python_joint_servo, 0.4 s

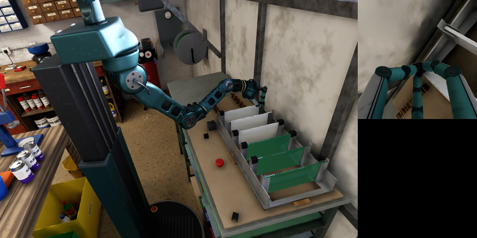R joints -37 30 79 -36 -40 -145, 639 323 139, 58 15 -80, -77 -19 -60, 16, tips 0 -10 148, 17 10 153, -16 9 152. Torso joints 707. Base. Camera 307 -666 766, -10 82 -57, 99 2 -14
arm.servo_j([-0.641, 0.531, 1.384, -0.629, -0.691, -2.537])
arm.gripper.move(0.016)
arm.move_thumb(0.000, -0.010, 0.148)
arm.move_index(0.017, 0.010, 0.153)
arm.move_middle(-0.016, 0.009, 0.152)
torso.move(0.707)
base.move(0.000, 0.000, 0.000)

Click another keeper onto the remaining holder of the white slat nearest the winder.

arm.servo_j([-0.642, 0.545, 1.431, -0.589, -0.743, -2.589])
arm.gripper.move(0.024)
arm.move_thumb(0.000, -0.015, 0.148)
arm.move_index(0.019, 0.011, 0.151)
arm.move_middle(-0.019, 0.011, 0.152)
